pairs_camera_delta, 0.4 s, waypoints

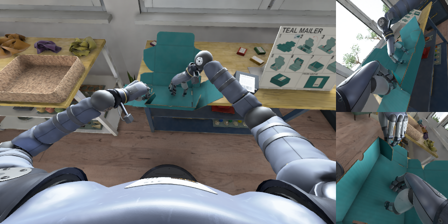R 60 -100 670, 9 61 79, -96 -15 23, 36, tips 15 21 124, 21 73 125, 4 72 125, -13 73 121, -27 75 109. L -104 -73 596, 17 13 98, -72 70 3, 0, tips 14 -41 124, 21 -51 126, 4 -49 125, -13 -51 122, -28 -53 109. Base. Head 3 59. Camera 1288, 0 -52 -85

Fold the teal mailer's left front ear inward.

R: position x=+1 y=+11 z=+16 rotation rx=-1.6 ry=+1.3 rz=-0.7 grip=+15 thumb thumb_x=+0 thumb_y=+0 thumb_z=+0 index index_x=+1 index_y=+9 index_z=+1 middle middle_x=-1 middle_y=+21 middle_z=+5 ring ring_x=+0 ring_y=+0 ring_z=+0 little little_x=+0 little_y=+0 little_z=+0 | L: position x=+8 y=+1 z=+2 rotation rx=+0.1 ry=-1.4 rz=+1.3 thumb thumb_x=+1 thumb_y=-4 thumb_z=-1 index index_x=-1 index_y=+3 index_z=-1 middle middle_x=+0 middle_y=+1 middle_z=+0 ring ring_x=+0 ring_y=+0 ring_z=+0 little little_x=+0 little_y=-1 little_z=+0 | base forward=+0 left=+0 turn_left=+0.0
